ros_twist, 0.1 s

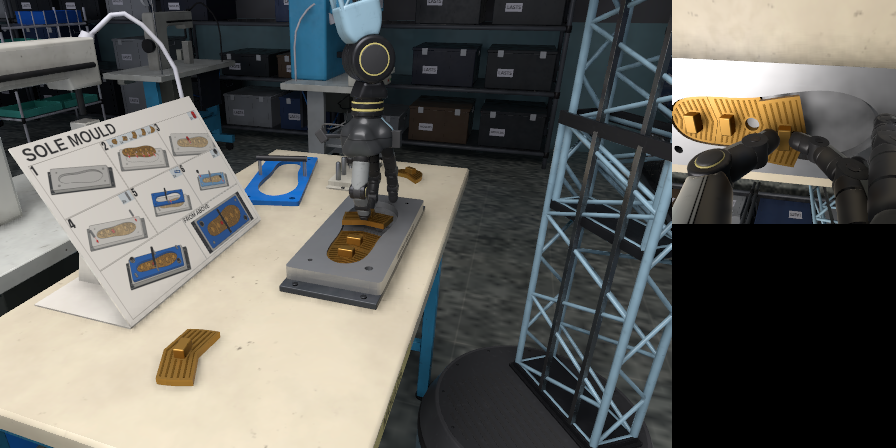R 481 -32 76, 1 8 -100, -57 -82 -7, 9, tips 0 -17 175, 30 107 171, 0 15 177, -30 95 176. Camera 773 834 454, -23 -88 -42, -97 26 0

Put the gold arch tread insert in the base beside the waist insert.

twist: {linear: {x: -0.004, y: 0.004, z: -0.010}, angular: {x: 0.03, y: 0.05, z: 0.00}}
gripper: {position: 0.001}
thumb: {thumb_x: 0.000, thumb_y: 0.000, thumb_z: 0.000}
index: {index_x: 0.000, index_y: 0.000, index_z: 0.000}
middle: {middle_x: 0.000, middle_y: 0.000, middle_z: 0.000}
ring: {ring_x: 0.000, ring_y: 0.000, ring_z: 0.000}
